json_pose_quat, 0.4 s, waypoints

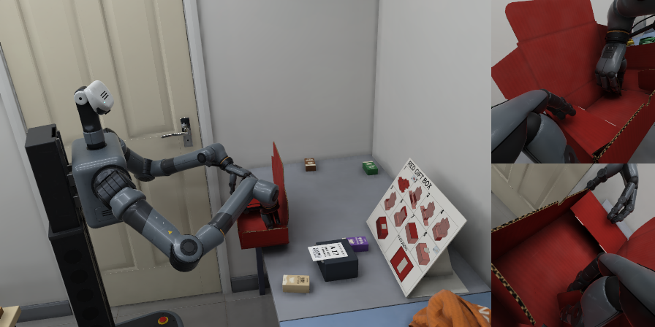R 587 -215 813, 13 -21 -97, 25 95 -17, 3, tips 18 32 124, 24 53 124, 6 50 123, -13 51 119. L 566 21 860, -3 -41 -91, -77 59 -24, 90, tips 17 4 124, 28 -99 125, 6 -107 123, -17 -100 120. Base. Camera 74 -1518 1770, 28 86 -43, 93 -35 -8
{"right": {"position": [0.587, -0.215, 0.813], "rotation": [0.079, 0.117, 0.985, -0.097], "gripper": 0.003, "thumb": [0.018, 0.032, 0.124], "index": [0.024, 0.053, 0.124], "middle": [0.006, 0.050, 0.123], "ring": [-0.013, 0.051, 0.119]}, "left": {"position": [0.566, 0.021, 0.860], "rotation": [0.103, 0.414, -0.886, 0.182], "gripper": 0.090, "thumb": [0.017, 0.004, 0.124], "index": [0.028, -0.099, 0.125], "middle": [0.006, -0.107, 0.123], "ring": [-0.017, -0.100, 0.120]}, "base": [0.000, 0.000, 0.000]}

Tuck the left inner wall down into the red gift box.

{"right": {"position": [0.587, -0.210, 0.809], "rotation": [0.074, 0.110, 0.987, -0.092], "gripper": 0.000, "thumb": [0.015, 0.054, 0.116], "index": [0.023, 0.043, 0.120], "middle": [0.006, 0.050, 0.122]}, "left": {"position": [0.562, 0.017, 0.853], "rotation": [-0.069, 0.414, -0.908, 0.020], "gripper": 0.088, "thumb": [0.017, 0.007, 0.124], "index": [0.028, -0.100, 0.125], "middle": [0.006, -0.096, 0.125], "ring": [-0.017, -0.100, 0.121]}, "base": [0.000, 0.000, -0.002]}
